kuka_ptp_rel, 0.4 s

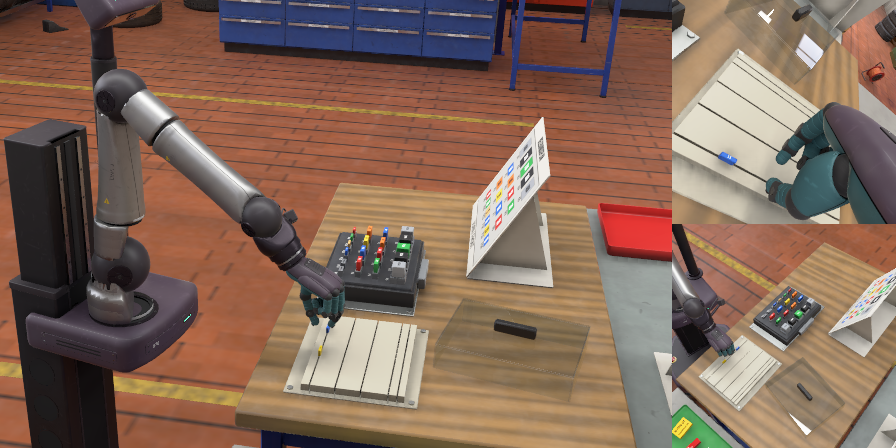R joints -32 4 -35 118 25 23 -32, 492 31 65, 2 1 -100, 98 18 2, 7, tips 15 31 124, 16 62 125, 6 43 74, -10 40 66, -21 39 60. Torso joints 549. Base. Camera 1057 -1339 935, -34 85 -41, 92 38 3

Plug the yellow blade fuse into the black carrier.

PTP_REL {A1 4.02, A2 4.10, A3 0.30, A4 1.03, A5 14.70, A6 -0.65, A7 -16.13}
GRIP(6.1)
